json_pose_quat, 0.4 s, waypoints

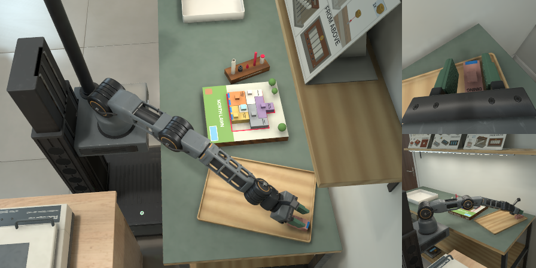R 723 -461 73, 81 -39 -44, -44 -90 -1, 42. Base. Camera 378 -943 1485, 1 51 -86, 100 -6 -2
{"arm": {"position": [0.723, -0.461, 0.073], "rotation": [0.117, 0.827, -0.193, 0.515], "gripper": 0.042}, "base": [0.000, 0.000, 0.000]}

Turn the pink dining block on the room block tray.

{"arm": {"position": [0.722, -0.461, 0.058]}}
